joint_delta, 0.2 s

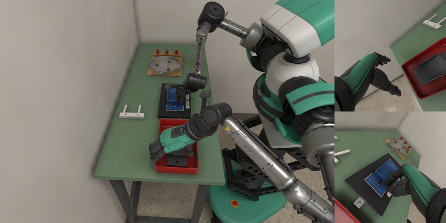R joints 124 16 -115 108 91 -104 159, 443 -80 73, 5 -4 -100, 28 -96 6, 0, tips 15 39 124, 23 53 126, 6 54 125, -10 43 56, -22 42 51. L joints 95 83 -69 129 74 -78 46, 464 278 169, 0 1 -100, -100 1 0, 96, tips 15 10 124, 21 -102 125, 4 -104 125, -12 -104 121, -28 -102 104. Torso joints 210. Base. Camera 448 622 695, 6 -70 -71, -100 -7 -2

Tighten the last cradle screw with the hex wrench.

R507496491499506509498500t502516494i498492497m500492496r500500499l500500501 L498500499500499501500500t500501500i500499500m500501500r500500500l500498500 T501 B500500500
